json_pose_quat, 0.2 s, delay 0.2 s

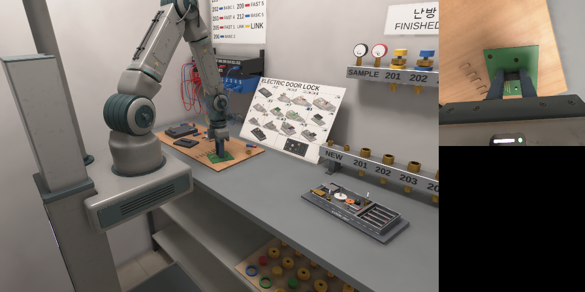R 429 60 25, 0 0 -100, -34 -94 0, 26. Base. Camera -220 -750 511, 57 72 -40, 77 -64 -5
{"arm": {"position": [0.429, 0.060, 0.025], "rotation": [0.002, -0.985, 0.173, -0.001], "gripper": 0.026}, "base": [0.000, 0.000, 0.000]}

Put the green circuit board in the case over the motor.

{"arm": {"position": [0.431, 0.043, 0.049], "rotation": [0.002, -0.990, 0.144, 0.000], "gripper": 0.020}}
